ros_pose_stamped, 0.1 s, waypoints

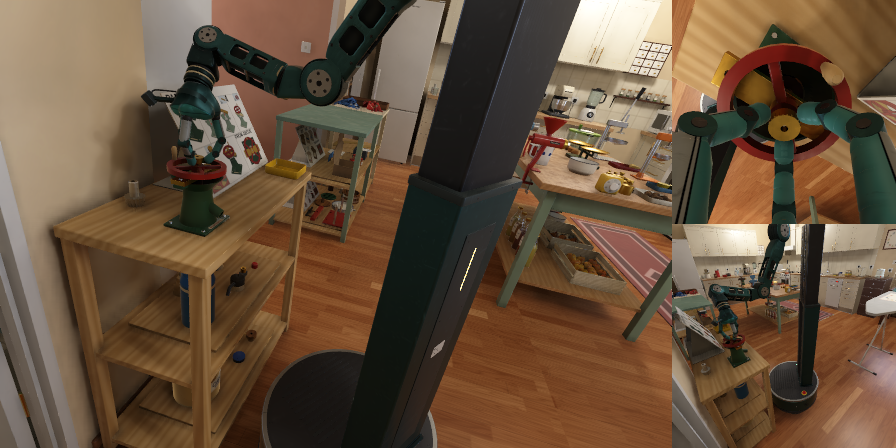R 384 296 169, 0 0 -100, 63 -78 0, 28, tips 0 -22 152, 19 11 152, -20 11 152. Base. Camera -400 632 438, 62 -66 -43, -67 -73 15
pose: {position: {x: 0.3841, y: 0.2965, z: 0.1692}, orientation: {x: -0.943, y: -0.334, z: 0.000, w: 0.000}}
gripper: {position: 0.0284}
thumb: {thumb_x: 0.0000, thumb_y: -0.0223, thumb_z: 0.1518}
index: {index_x: 0.0194, index_y: 0.0112, index_z: 0.1525}
middle: {middle_x: -0.0197, middle_y: 0.0114, middle_z: 0.1520}
base: {forward: 0.0000, left: 0.0000, turn_left: 0.000}

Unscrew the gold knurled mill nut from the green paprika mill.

pose: {position: {x: 0.3837, y: 0.2962, z: 0.1691}, orientation: {x: -1.000, y: -0.023, z: 0.001, w: 0.000}}
gripper: {position: 0.0359}
thumb: {thumb_x: 0.0000, thumb_y: -0.0261, thumb_z: 0.1517}
index: {index_x: 0.0236, index_y: 0.0138, index_z: 0.1525}
middle: {middle_x: -0.0231, middle_y: 0.0130, middle_z: 0.1520}
base: {forward: 0.0001, left: 0.0000, turn_left: 0.000}
